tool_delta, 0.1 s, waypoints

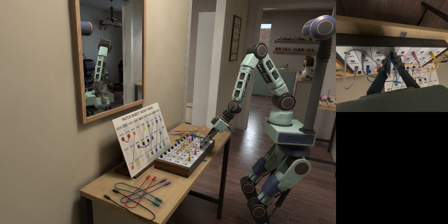R 234 564 1314, -58 82 1, -6 -3 -100, 11. Base. Camera 1450, 1 28 96, 100 -3 0

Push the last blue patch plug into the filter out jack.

R503500505501501499489 B500500500
